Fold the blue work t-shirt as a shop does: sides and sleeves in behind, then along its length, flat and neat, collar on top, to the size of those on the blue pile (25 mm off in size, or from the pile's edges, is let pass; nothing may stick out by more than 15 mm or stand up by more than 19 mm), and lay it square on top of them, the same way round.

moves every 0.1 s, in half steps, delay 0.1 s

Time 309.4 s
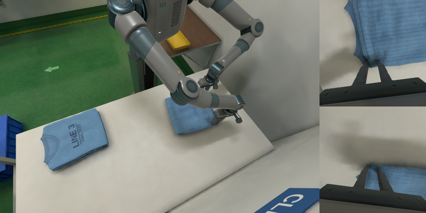C561 R605727347494600499404494474035e532626340 L589727405494600498404494474034e648630463

R507498504 L509500505
R505492503 L505494503501500498500
R501486503500500500504 L504488502501500498504
R500476504 L503478499500500500500
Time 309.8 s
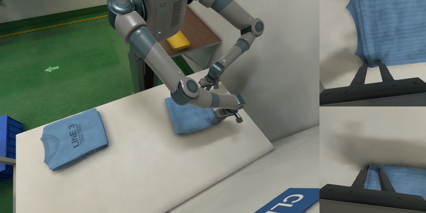C561 R607727348495600499404495474041e532626341 L591727405495600499404495473041e649630463

R498470508499500502507 L503470495499500502507
R499470515500500504500e517480507 L508468489497500505500e512474502
R500474522499500506504 L511472483498500508504
R500482525499500506500 L512482481
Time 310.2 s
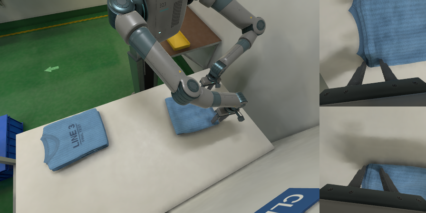C561 R607724349494600498404494474052e533623340 L592724405494600499404494473052e650627464

R500490525497500505500 L511492483
L507498486499500502500
R495498509499500502500
R496498503
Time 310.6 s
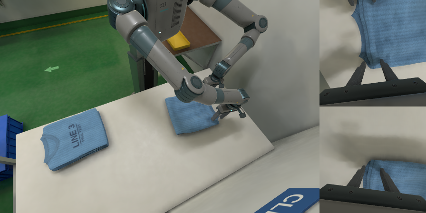C561 R608722353491600497404491474056e536622342 L594722402491600498404491473056e651625464

L497498501
hold
hold
hold
R484500510499500502500 L490502488499500502503
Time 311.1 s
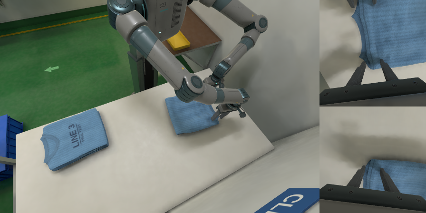C561 R608722353491600497404490474056e536622342 L594722402491600498404491473056e651625464

R473504517 L486504479
R472510519 L485510477
R480514512 L489514486499500502500
R489518503 L494518495
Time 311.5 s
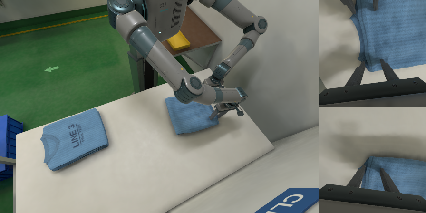C561 R605723355490599497404490474056e534623341 L592723399490599498404489473059e650626462

R495522502 L498522499
R497522501 L500524500
R497522501 L497522501
R498516499 L497516501500500500497
